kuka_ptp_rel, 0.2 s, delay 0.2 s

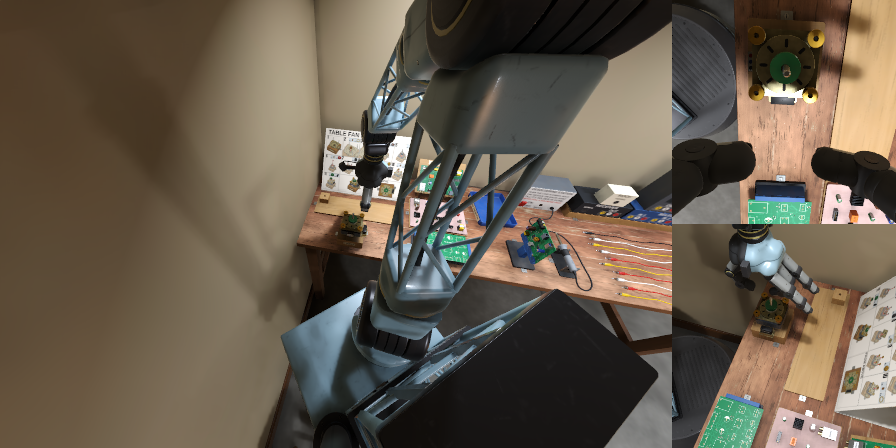R joints 45 4 18 132 -2 44 15, 439 -199 245, 0 0 -100, 76 -66 0, 36, tips 0 -31 158, 30 125 157, 0 29 160, -30 124 157. Torso joints 471. Base. Camera 5 167 835, 53 -29 -80, -49 -87 0

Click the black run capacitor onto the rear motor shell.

END
